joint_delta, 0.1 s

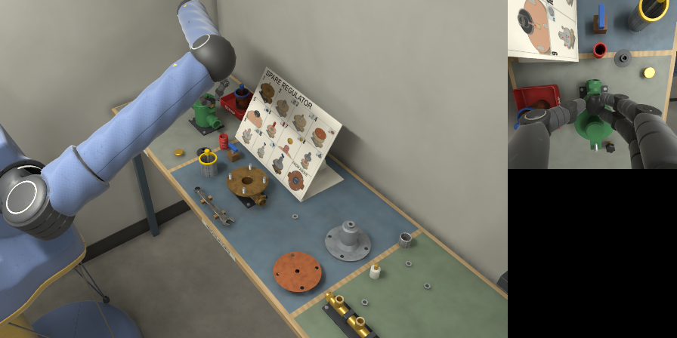R joints 116 13 -112 83 -77 26 -5, 843 11 157, 0 0 -100, -96 29 0, 21, tips 0 -22 175, 15 21 177, -15 22 177. Torso joints 565. Base. Camera -139 -1196 1233, 51 52 -68, 70 -72 -2

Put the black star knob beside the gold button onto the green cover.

R481504527493477481744485t500537480i500467485m500468486 T502 B500500500
